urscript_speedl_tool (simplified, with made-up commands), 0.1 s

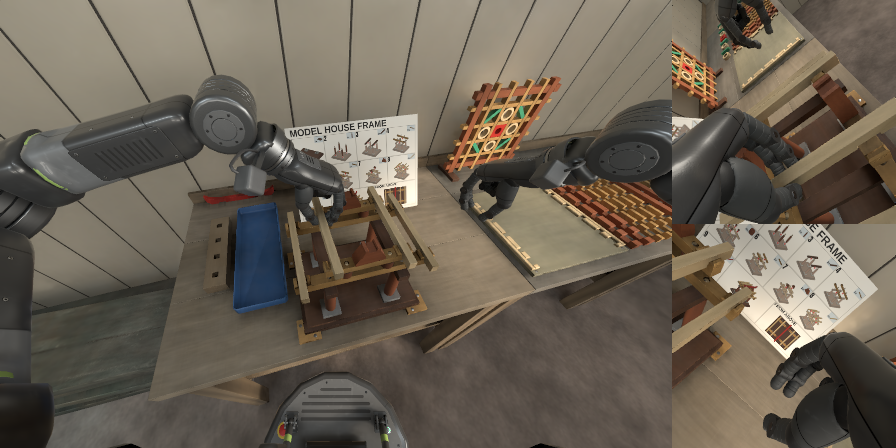R 289 327 327, 0 100 0, -43 0 90, 23, tips 15 28 125, 24 66 126, 6 66 126, -10 40 66, -21 39 59. L -27 311 287, 0 100 0, -97 0 -25, 9, tips 15 -34 124, 24 -58 125, 6 -58 125, -11 -42 56, -22 -42 51. Base. Head 0 45. Camera 1350, 0 75 66, 100 0 0

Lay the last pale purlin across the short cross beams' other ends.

right: speedl(in_tool([0.003, 0.002, -0.001, 0.00, 0.00, 0.00]), a=5)
right: rq_move(192)
right: set_thumb([0.000, 0.000, 0.000])
right: set_index([0.000, 0.000, 0.000])
right: set_middle([0.000, 0.000, 0.000])
right: set_ring([0.000, 0.000, 0.000])
right: set_little([0.000, 0.000, 0.000])
left: speedl(in_tool([-0.002, 0.002, 0.004, 0.00, 0.00, 0.00]), a=5)
left: rq_move(255)
left: set_thumb([0.000, 0.000, 0.000])
left: set_index([0.000, 0.000, 0.000])
left: set_middle([0.000, 0.000, 0.000])
left: set_ring([0.000, 0.000, 0.000])
left: set_little([0.000, 0.000, 0.000])
set_base([0.000, 0.000, 0.00])
set_head([0.00, 0.00])
